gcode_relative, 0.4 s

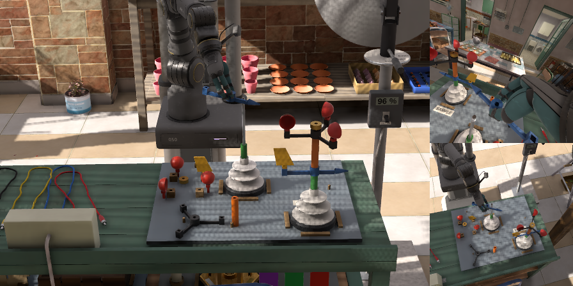R 555 158 1174, 8 43 -90, 98 -17 0, 17, tips 13 21 105, 17 51 106, 4 51 105. Base. Camera 2282 200 1891, -89 -4 -45, -3 100 -3

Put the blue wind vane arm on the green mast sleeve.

G91 G1 X-12.7 Y17.0 Z-3.1 A-0.2 B-0.2 C3.1 S2.3
